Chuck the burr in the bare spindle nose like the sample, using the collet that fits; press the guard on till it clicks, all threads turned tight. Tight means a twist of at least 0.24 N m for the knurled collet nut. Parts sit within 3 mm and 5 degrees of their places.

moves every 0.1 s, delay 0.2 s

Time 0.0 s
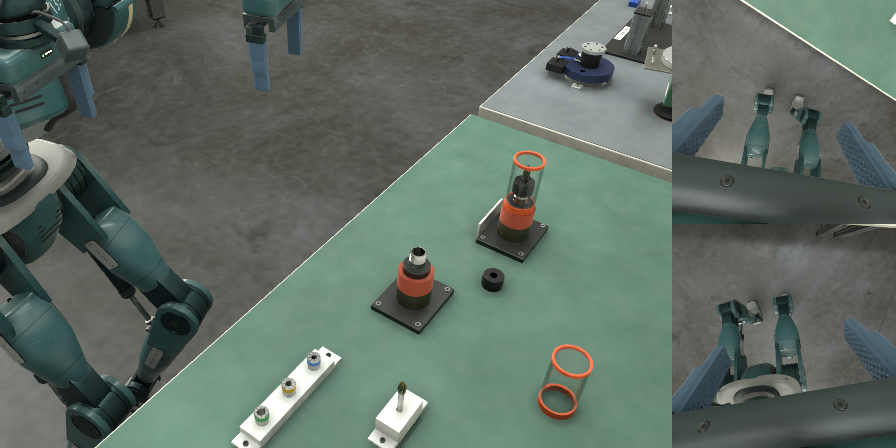C540 R414608417501600500467500406110e363566361 L476612468499600500467499406110e456569539

hold
B503500498
B511498494
B523496487
B535494481
B545493475
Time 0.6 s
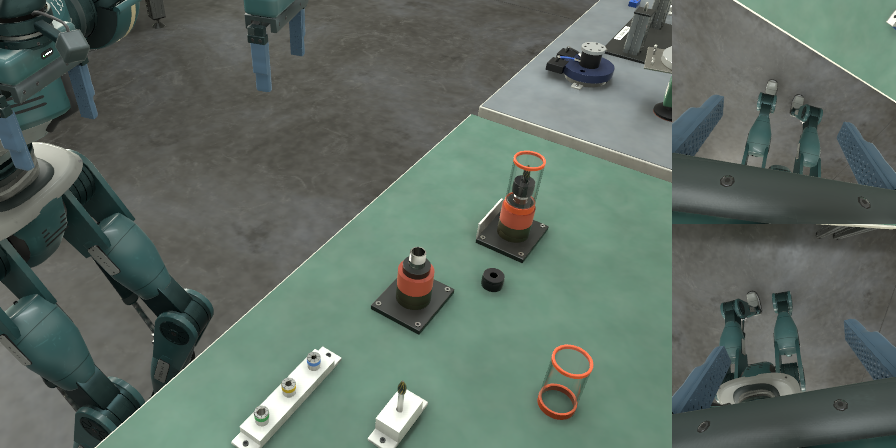C540 R416608414501600500465500406110e365566359 L480611464500600499465499406110e461569535

B553491471
B559490467
B564489465
B566488464
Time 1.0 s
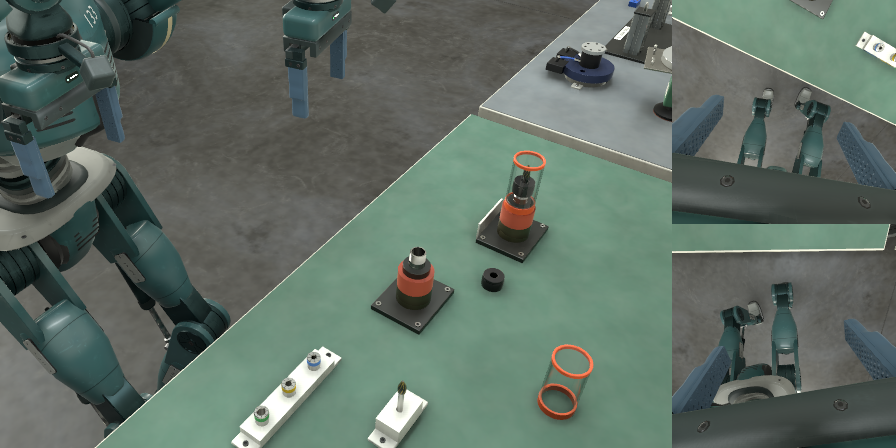C540 R429608398501600500457500410110e374566348 L497612443500600500458499409110e484569516

B566488464
B563489464
B559490466
B553491470
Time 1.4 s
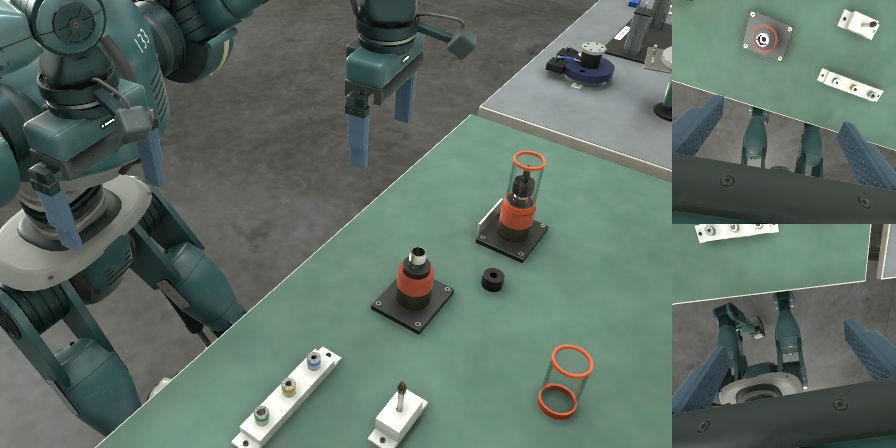C540 R444608376500600500448500415110e383566332 L516612413499600500448500415110e511569487

B545492475
B536494480
B525496486
B513498493
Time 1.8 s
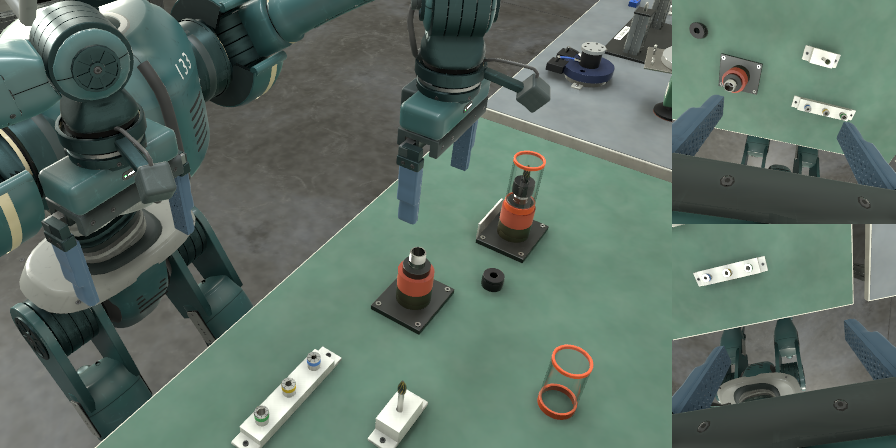C540 R453609359500600500441500419110e389566321 L528612390499600500442500419110e528569465

hold
hold
hold
hold
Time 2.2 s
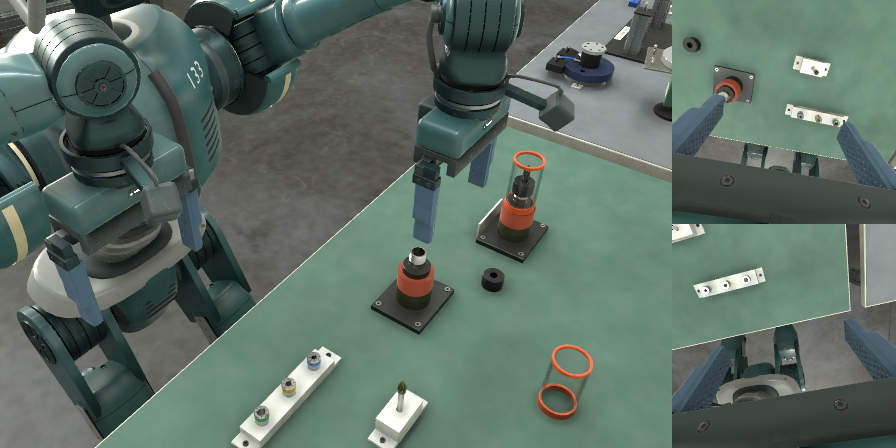C540 R454608357501600500440500420110e390566319 L529612387499600500441500420110e531569461

hold
hold
hold
R493500496 L493509499500499500460
R484500491 L485519498500497500460
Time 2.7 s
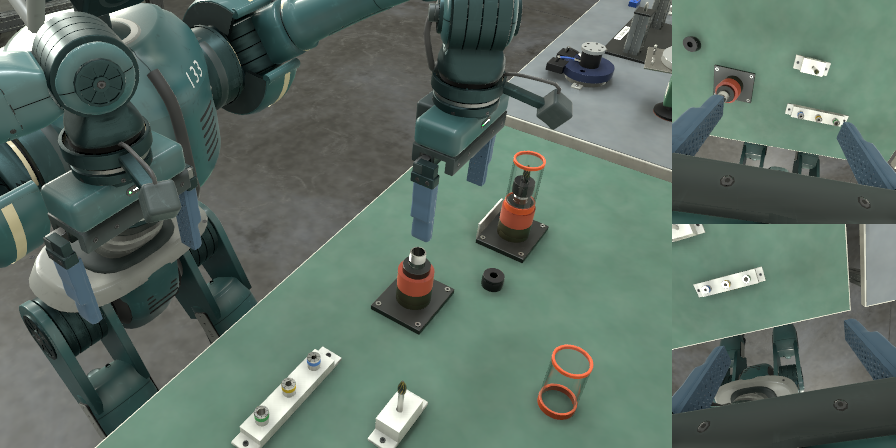C540 R454608357501600500440500420110e390566319 L529612387499600500441499420110e531569462

R473500485 L476530496500496500460
R465500480 L470537495500495500460
R462501479 L467542495500494500460
R463501480e463527500 L466543495500494500460e500507487
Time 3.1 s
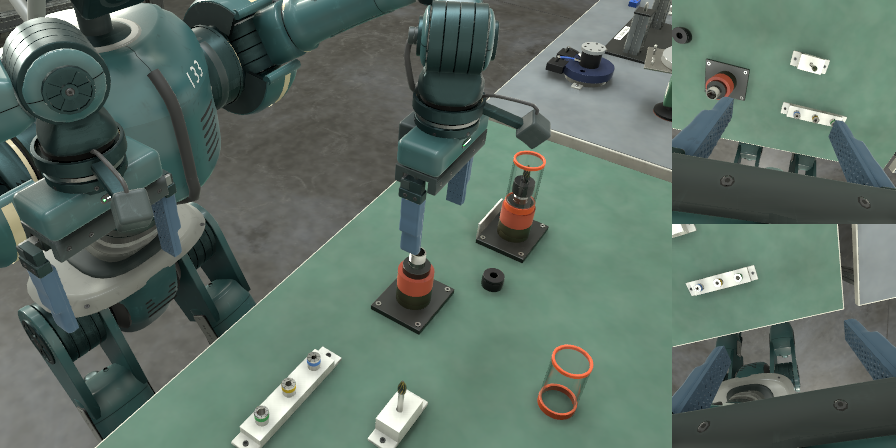C540 R446608352501600500440500420110e379574317 L522621386500600500444499417084e532572460

R471500484e472521502 L466543495500494500467
R480500489 L467542495500494500500
R490500494 L467543495500494500500
L466543495500495500500
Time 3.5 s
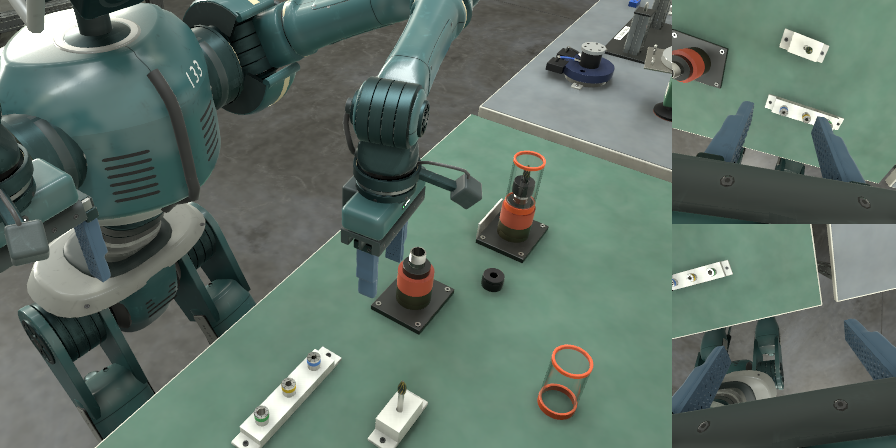C540 R432608344501600500440501420110e367583317 L507639384500600500452500412048e532576453

L466542495499495500500
L467542495499494500500e492513473
L468542495500494500500e489513471
L471542496500495500500
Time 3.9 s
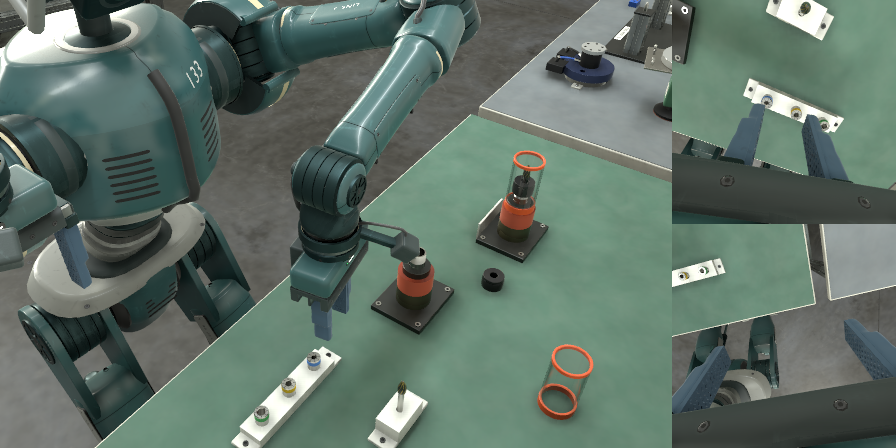C540 R431608343501600500440500420110e366584317 L493658382500600500460500409038e529582442

L481535497499496500500
L491526499499497500500
L497514500
hold
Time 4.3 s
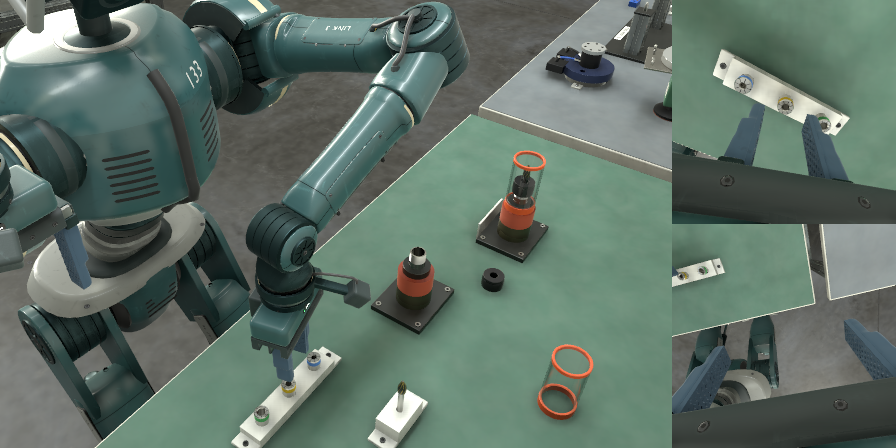C540 R431608343500600500440500420110e366584317 L483674380500600500466500406038e526588433

hold
hold
L499509500
L498518500
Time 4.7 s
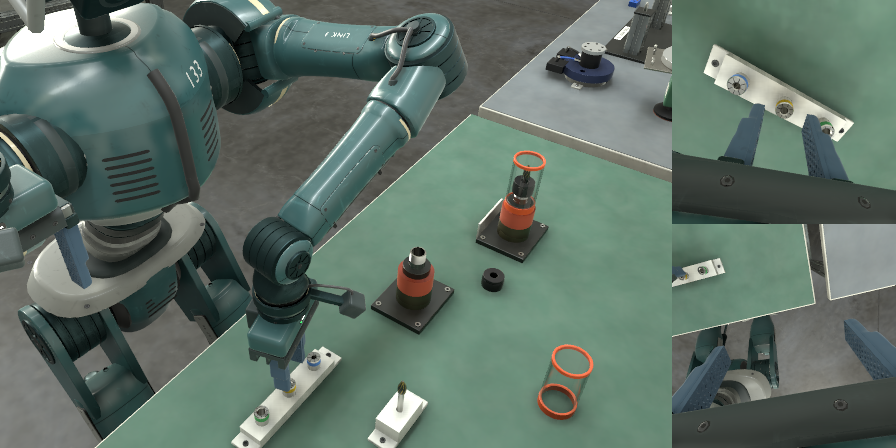C540 R431608343500600500440500420110e366584317 L482676380500600500467500406038e526589433

L498519500
L499515500
L500508500
L500503500
